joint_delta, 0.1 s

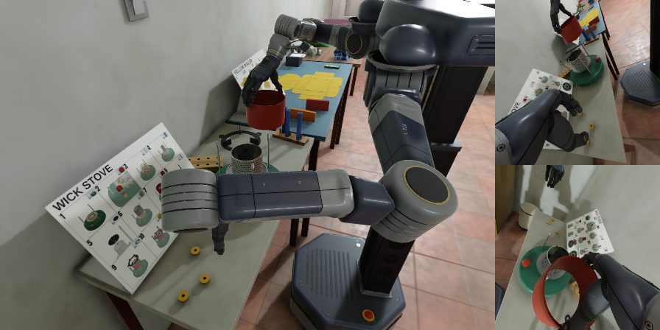R joints 50 88 -76 121 82 -69 21, 397 -71 312, 0 -1 -100, 62 78 0, 96, tips 16 -26 116, 21 120 115, 4 119 119, -12 115 117, -28 109 99. L joints 81 81 -73 60 111 -103 -91, 405 492 263, 0 0 -100, -25 97 0, 39, tips 15 -20 124, 23 -73 126, 6 -74 126, -10 -40 65, -21 -39 60. Torso joints 630. Base. Camera 265 828 700, 18 -78 -59, -98 -20 -4

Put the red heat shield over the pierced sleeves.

R376527473454424500643500t496511504i498480507m501483504r501491503 L500500500500501499500501t500500500i500500500m500500500r500500500l500500500 B500500500
